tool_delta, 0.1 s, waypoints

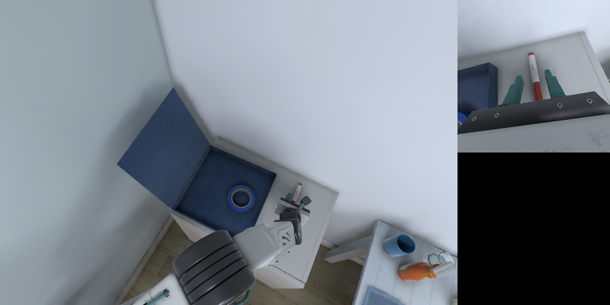R 265 1004 307, 34 66 67, 89 0 -45, 44. Camera 1048, 1 89 45, 100 -1 0

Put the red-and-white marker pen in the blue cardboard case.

R495499529499500500500
